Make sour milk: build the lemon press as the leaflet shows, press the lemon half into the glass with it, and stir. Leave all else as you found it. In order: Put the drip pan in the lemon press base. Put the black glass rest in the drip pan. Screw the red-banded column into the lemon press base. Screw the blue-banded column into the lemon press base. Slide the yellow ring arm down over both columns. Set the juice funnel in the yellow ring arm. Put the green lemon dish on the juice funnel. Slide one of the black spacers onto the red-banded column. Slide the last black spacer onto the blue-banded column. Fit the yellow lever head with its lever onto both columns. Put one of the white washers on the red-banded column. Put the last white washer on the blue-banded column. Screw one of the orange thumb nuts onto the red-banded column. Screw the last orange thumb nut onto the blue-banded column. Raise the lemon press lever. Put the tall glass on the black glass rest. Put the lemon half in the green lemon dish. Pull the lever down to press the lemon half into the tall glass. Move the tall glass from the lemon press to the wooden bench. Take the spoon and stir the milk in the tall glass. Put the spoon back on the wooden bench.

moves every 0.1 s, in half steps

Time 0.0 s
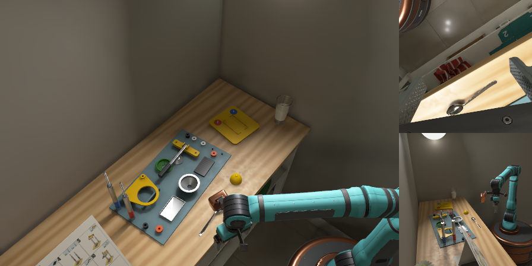C551 R525800367500600500413500451110

R502498500500500500473
R492502510
R474510525
R445524546500512500500
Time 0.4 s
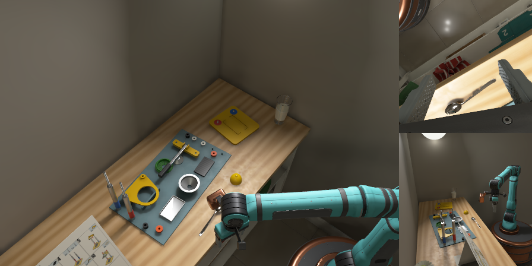C551 R523801369500600500413500452083

R418538567500530500500
R397546585500554500500
R387548595500572500500
R382546602500582502500
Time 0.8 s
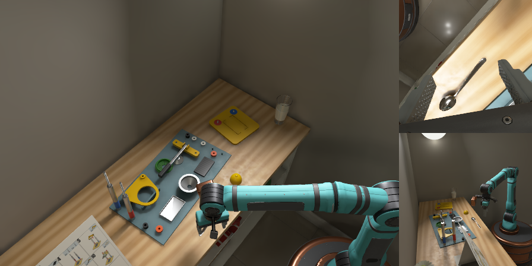C551 R505809383501600499402500481083

R382542606500584502500
R383538608500580502500
R383538608500574500500
R384538605502568500500
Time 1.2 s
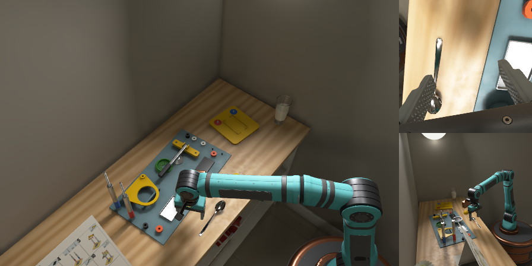C551 R485816401500600499404500526083

R390538602502564500500
R407536585502550502500
R430534567502534502500
R458524540
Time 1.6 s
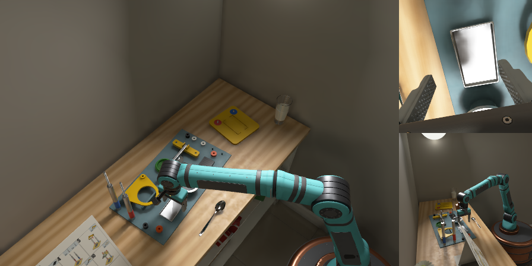C551 R469822415500600500414500552083

R479512520
hold
hold
R502498500500500500500
hold
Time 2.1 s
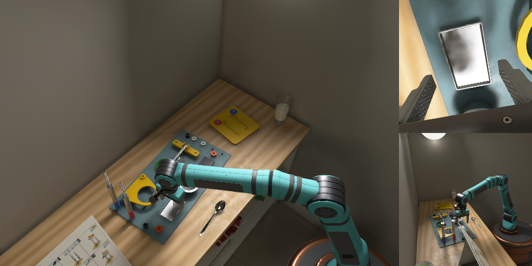C551 R468823417500600500415500553083

R502502500
R502516502
R503534504
R503550504
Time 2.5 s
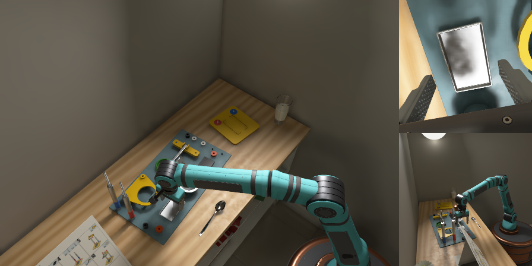C551 R468826417500600500415500553083

R502554502
R502548502
R502536500
R502520500
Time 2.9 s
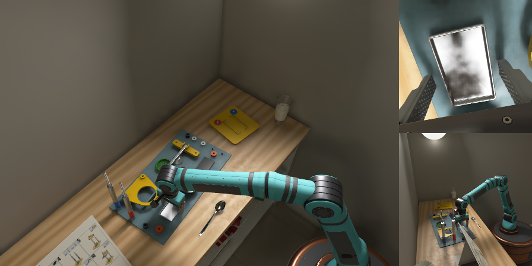C551 R467835417500600500415500553083

hold
hold
R502496500500502500470
hold
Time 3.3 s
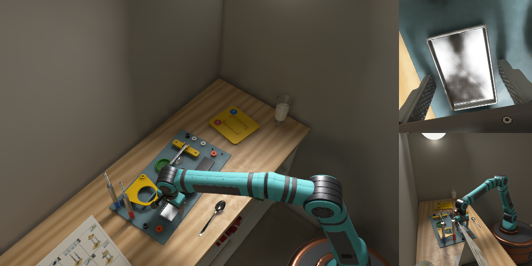C551 R467836417500600500415500553072

hold
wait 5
R504494499
R506494499
hold
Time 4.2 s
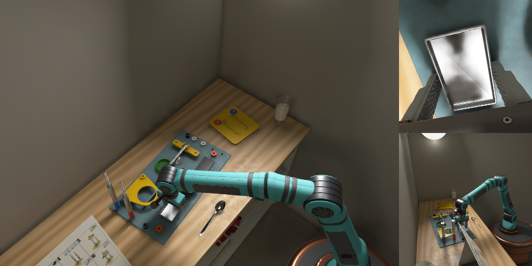C551 R468836417500600500416500554066

R504494499
hold
hold
R502472498
R504446499
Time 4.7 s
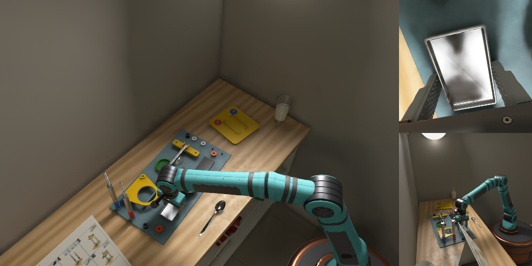C551 R468834417500600500416500554066

R506414501
R512392508500498502500
R529376527499496504500
R551370550497490507500
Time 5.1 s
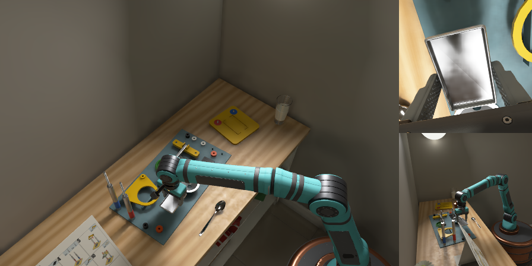C551 R470817420499600500415499552066

R577390580498478511500
R593420606500464512500
R604456622502454512500
R606480632502450510500
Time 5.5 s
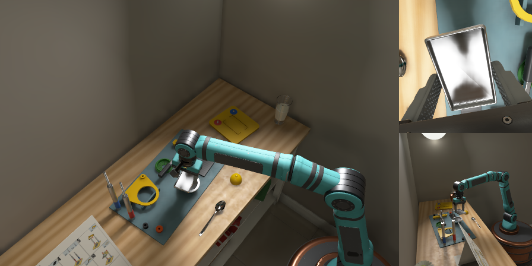C551 R485805437493600498406494534066

R605498636503450508500
R604508640505452505500
R602516641505454503500
R600520643507454503500
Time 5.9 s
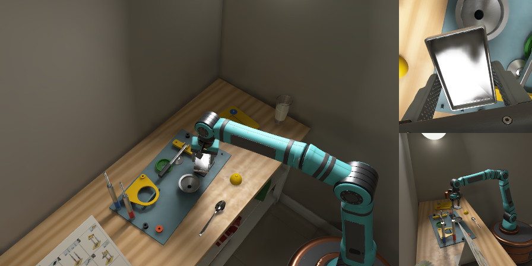C551 R501806461490599497401490506066

R598524645506454501500
R596526646506454499500
R594528646506456497500
R592530646506456497500
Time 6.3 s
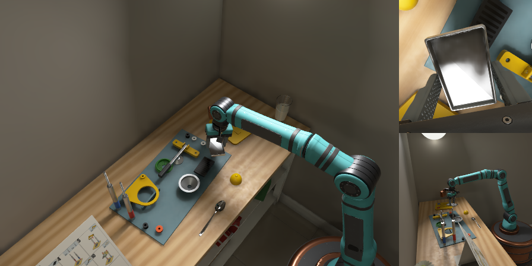C551 R517811485491600497403491480066

R591532649507456495500
R589534649507456495500
R587538651507456493500
R585542650505456493500
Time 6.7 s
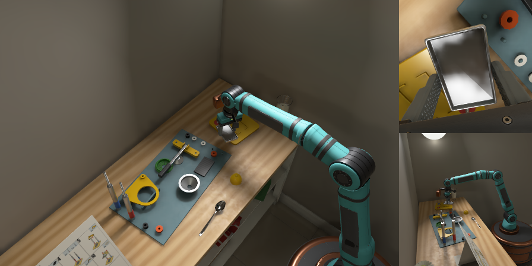C551 R531817510494600498411494455066

R580546646505456491500
R572552636505458491500
R557552606503468493500
R539550572503480495500
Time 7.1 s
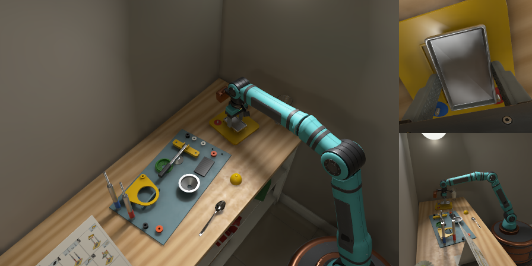C551 R542826532499600499423498436066

R521532537
hold
hold
hold
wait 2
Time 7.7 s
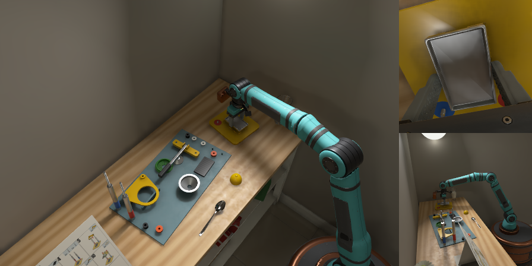C551 R544830535500600500424500435066

R500498498
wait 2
R500498500
R500500500
R498504502498500498500
R498504502
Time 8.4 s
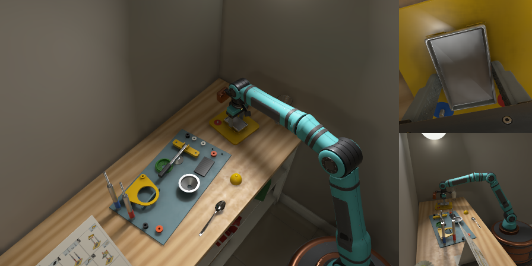C551 R543830535500600500424500435066

R496506503
R496504503498500498500
R498506502
R500508502
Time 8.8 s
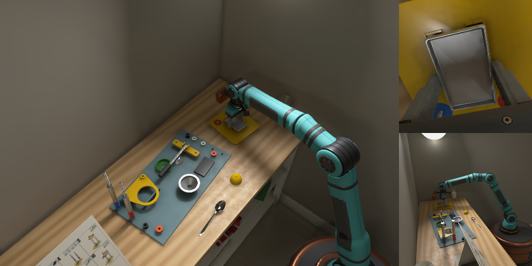C551 R543832536501600498424500435066

R502512500
R502512498
R502508498
hold
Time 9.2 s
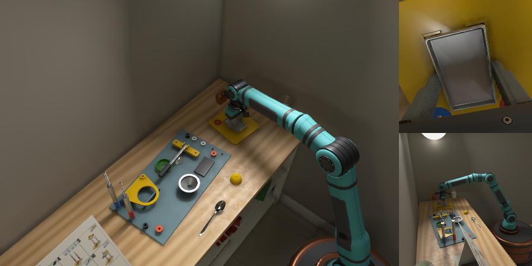C551 R543834536501600498424500435066

hold
R500500500500500500513
hold
hold
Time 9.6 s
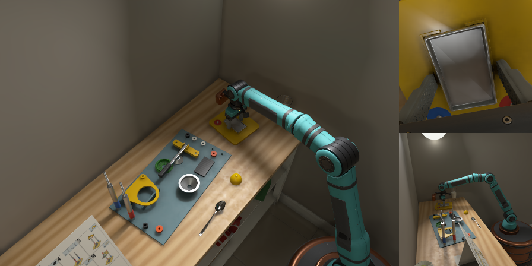C551 R543834536501600499424500435079

R502496498
R504492497
R502474498
R502454498500496500495
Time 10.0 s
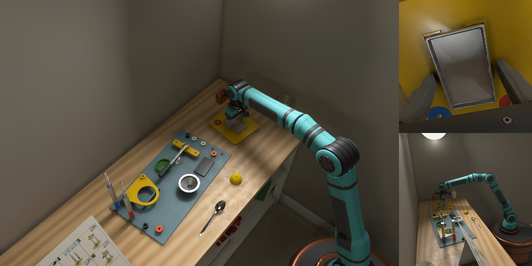C551 R543833536501600498424500435078

R497444492500484502500
R490448479500466502500
R472460454502442502500
R453468427505424503500
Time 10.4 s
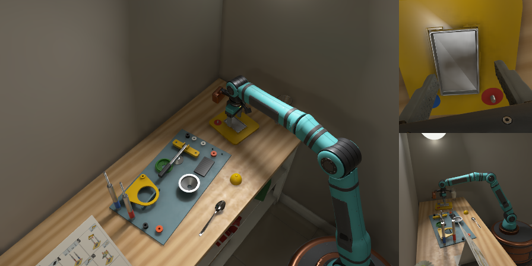C551 R540825532501600499440500420074

R436476399507412503500
R425478381507406503500
R419484370504406501500
R416486364504406499500
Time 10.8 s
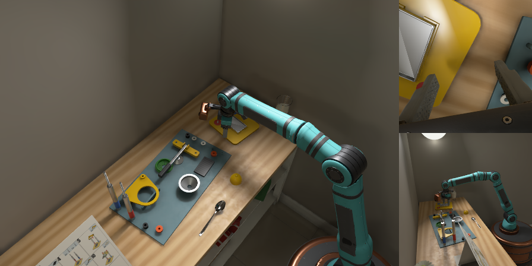C551 R527822512499600503490503401074

R415490362502408498500
R415492360500408498500
R417494362498408498500
R420496364496406499500
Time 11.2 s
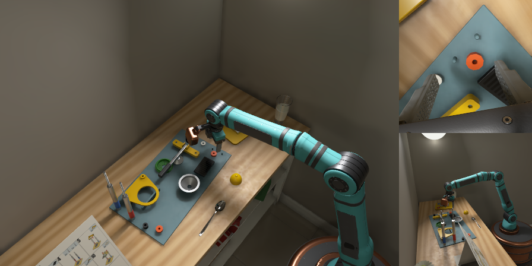C551 R513821489499600503543503410074

R427500375495408497500
R438506391495414497500
R456510422496430499500
R473512452496448499500
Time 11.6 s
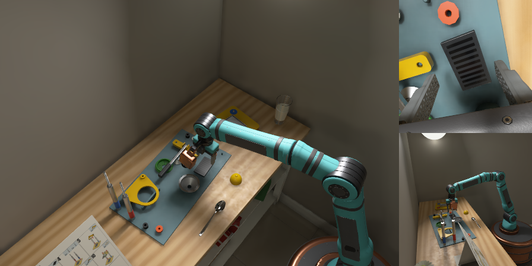C551 R503822472500600501580501439074

R488508478498470500500
R496504490498486500500
hold
hold
hold
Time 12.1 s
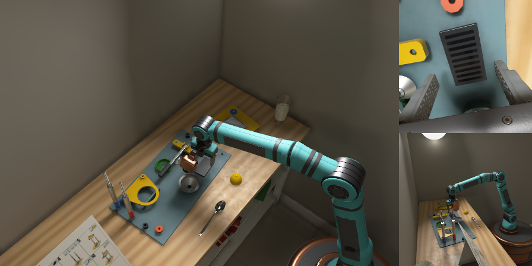C551 R502823470500600500585500447074

hold
hold
R504496499
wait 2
R504516501
R504534501
R504552501
